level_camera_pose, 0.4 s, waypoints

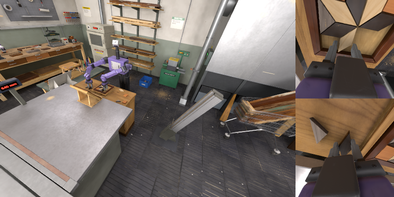R -864 1074 1496, 0 100 0, 99 0 15, 37. L -598 1060 1454, 0 100 0, 38 0 92, 43. Base. Camera 1115, 6 64 77, 100 -10 0
R284768624500600500599500515037 L350765614500600500538500592043 B500500500

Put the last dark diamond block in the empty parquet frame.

R310759624500600500594500466027 L372762594500600500520500598049
